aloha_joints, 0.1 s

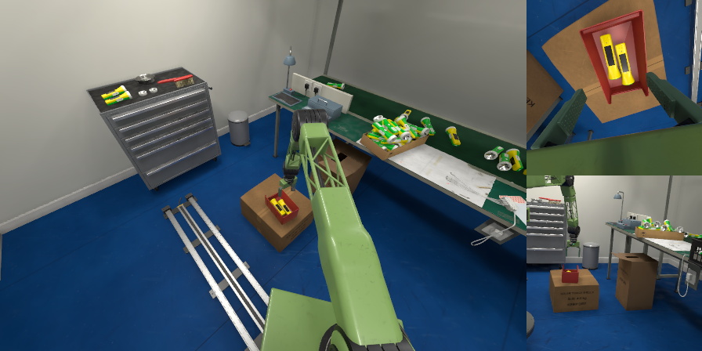R joints -16 77 84 4 16 -33, 911 247 501, 4 3 -100, -70 71 0, 104. Torso joints 676. Base. Camera 17 212 1597, 67 15 -73, 22 -98 0
[-0.277, 1.348, 1.466, 0.075, 0.283, -0.576, 1.00, 0.676, 0.000, 0.000, 0.000]

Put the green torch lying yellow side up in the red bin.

[-0.278, 1.326, 1.489, 0.074, 0.289, -0.576, 1.00, 0.675, 0.000, 0.000, 0.000]
